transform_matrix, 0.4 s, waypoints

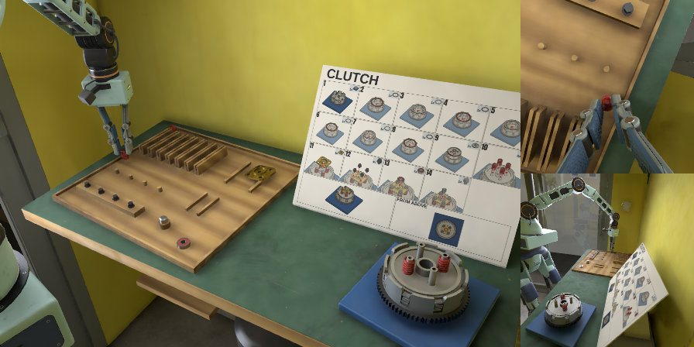R 480 417 59, 0 0 -100, -68 73 0, 16. Base. Camera 8 -545 610, 59 60 -54, 69 -72 -6
matrix: -0.731 -0.682 0.001 0.480 -0.682 0.731 0.004 0.417 -0.004 0.002 -1.000 0.059; gripper: 0.016
base: 0.000 0.000 0.000

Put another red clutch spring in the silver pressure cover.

matrix: -0.777 -0.630 0.001 0.485 -0.630 0.777 -0.001 0.380 0.000 -0.001 -1.000 0.108; gripper: 0.010
